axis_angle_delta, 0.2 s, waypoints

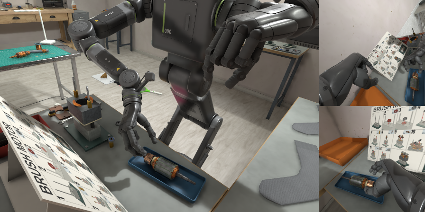R 386 186 897, -14 70 -71, 98 19 0, 47, tips 15 16 124, 24 78 125, 6 78 125, -10 41 66, -21 40 59. L 388 359 1178, 25 -18 -95, -78 55 -31, 18, tips 15 -24 125, 15 -70 125, 7 -44 75, -10 -40 66, -21 -39 60. Base. Camera 694 490 1303, -64 -56 -52, -69 72 6

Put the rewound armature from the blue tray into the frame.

right position: 0.1 0.0 -0.7; rotation: -0.20 -0.79 -0.58 0.2; gripper: 4.7; thumb: 0.0 0.0 0.0; index: 0.0 -0.1 0.0; ring: 0.0 0.0 -0.1; little: 0.0 0.0 0.0
left position: 0.0 0.0 0.0; gripper: 1.8; thumb: 0.0 0.1 0.0; index: 0.0 0.1 0.0; middle: 0.0 0.0 -0.1; ring: 0.0 0.0 0.0; little: 0.1 0.0 -0.1
base: 0.0 0.0 0.0
